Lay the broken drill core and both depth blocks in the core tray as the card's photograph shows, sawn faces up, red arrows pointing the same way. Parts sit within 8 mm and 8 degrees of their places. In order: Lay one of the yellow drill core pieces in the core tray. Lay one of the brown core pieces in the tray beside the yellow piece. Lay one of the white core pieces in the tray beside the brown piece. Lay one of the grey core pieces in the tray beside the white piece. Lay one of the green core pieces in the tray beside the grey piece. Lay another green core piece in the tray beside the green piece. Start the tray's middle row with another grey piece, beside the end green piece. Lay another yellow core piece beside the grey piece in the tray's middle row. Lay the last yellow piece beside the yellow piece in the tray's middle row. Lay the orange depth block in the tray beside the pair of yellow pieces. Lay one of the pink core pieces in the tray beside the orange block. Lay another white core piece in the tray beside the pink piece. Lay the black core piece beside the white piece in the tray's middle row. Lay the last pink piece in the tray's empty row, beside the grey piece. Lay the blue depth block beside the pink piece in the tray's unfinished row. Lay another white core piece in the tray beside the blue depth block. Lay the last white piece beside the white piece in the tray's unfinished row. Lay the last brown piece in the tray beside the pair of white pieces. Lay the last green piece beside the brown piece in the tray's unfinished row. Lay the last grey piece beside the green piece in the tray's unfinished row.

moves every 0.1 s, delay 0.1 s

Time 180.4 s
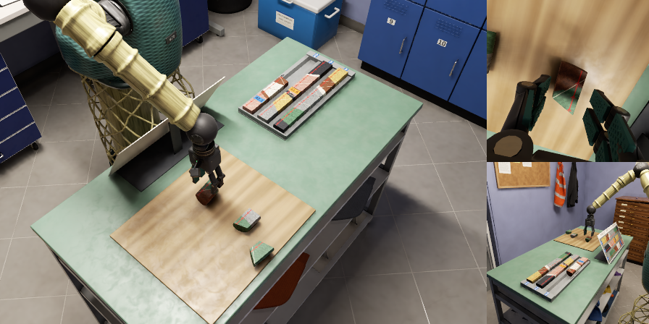C551 R471784464501600501419500559059e388644492

hold
hold
R500509500499499500500
R500519499
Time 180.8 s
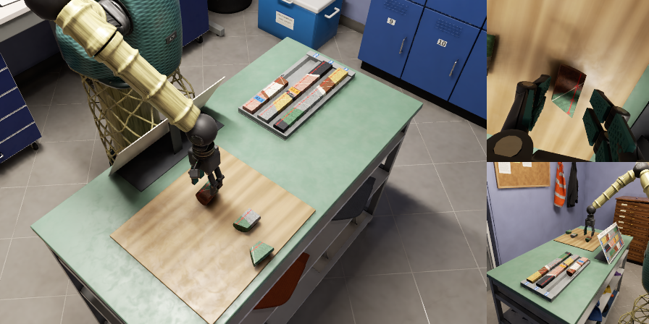C551 R471784464500600501419500559059e389644493

R500521500e510510493
R500518500
R499512500
R500508501500500500480
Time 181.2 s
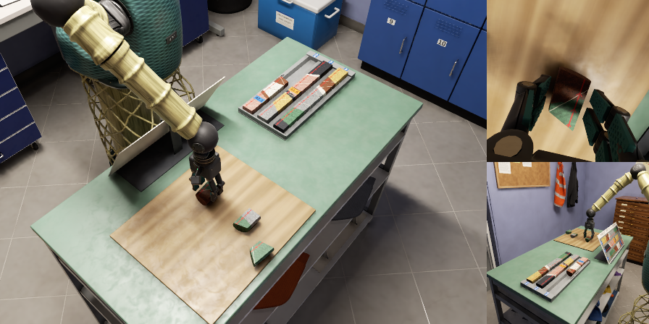C551 R471794463500600500419500558059e394648490

hold
hold
hold
R500498501
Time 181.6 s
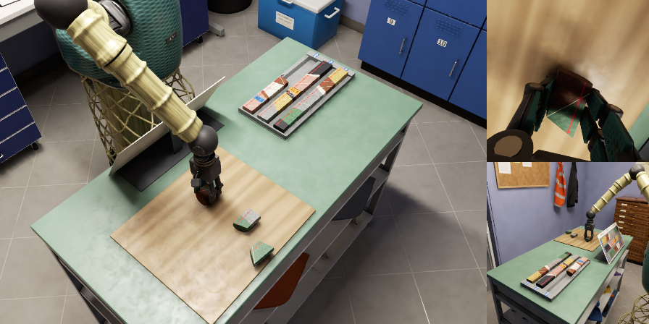C551 R471795464500600500419500558047e395648490

R500491501
R500481500
R500472500e485489507
R501467502e484488508
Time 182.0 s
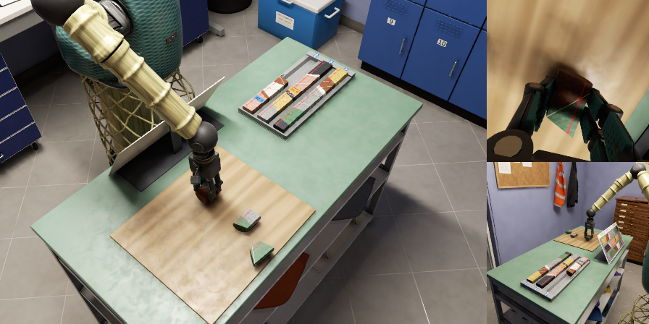C551 R471788463500600500419500558047e391645492

R506470509e491487511
R513477518e502488513
R522485532e516487516
R530490544500501500500e528486519
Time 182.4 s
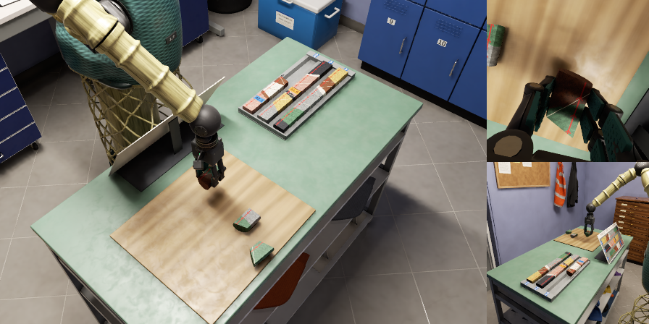C551 R476778471500600500419500558047e392640498

R534495552e535487522
R536498555500501500500e538490523
R535500556e538492524
R535499557501501500500e538493526
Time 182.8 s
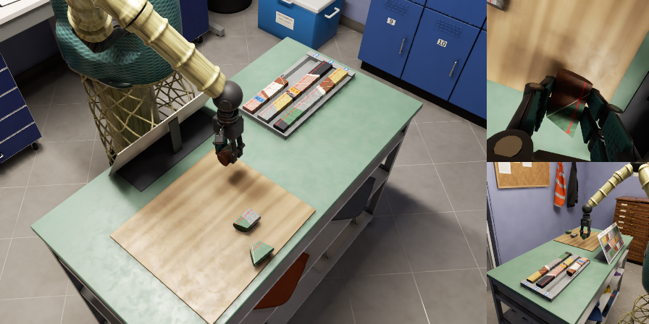C551 R492777495499600499420500559047e409634509

R535499557501502499500e537494527
R534499558e536495528
R533499558500501500500e535496529
R532500558e535498531
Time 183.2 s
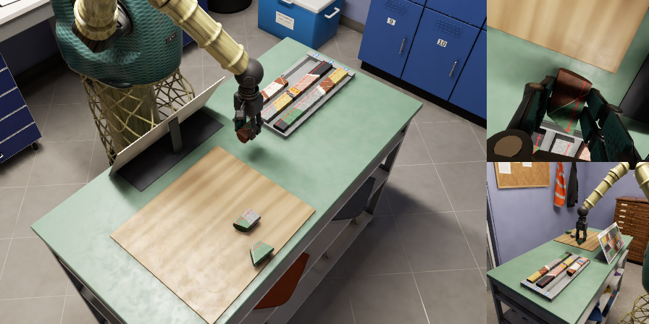C551 R506777520499600499421500561047e425631522

R532500559501501499500e533499533
R531499559501502499500e531499533
R530498559e530500534
R530499560501501499500e530502535
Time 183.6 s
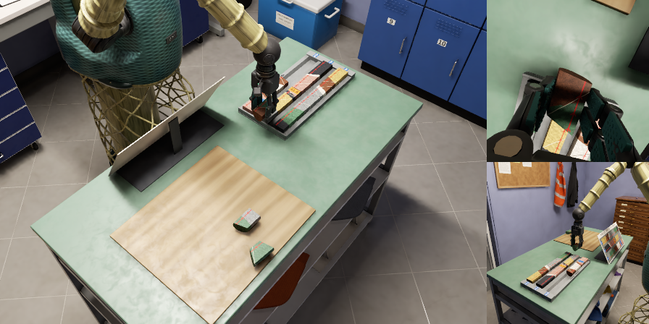C551 R520777546499600499422500563047e440631538

R530500560501501499500e529504536
R530499560500502500500e527505537
R528500560e526507537
R527501560501501499500e525507537
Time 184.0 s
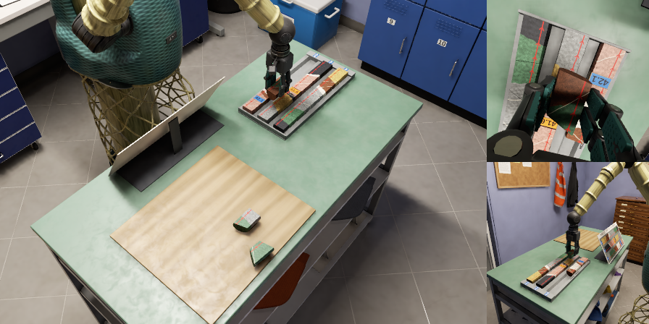C551 R531777569499600499423500564047e450632551

R527503561501501499500e525509538
R526506560e525512538
R523510555501501499500e524515533
R518512546e521517521
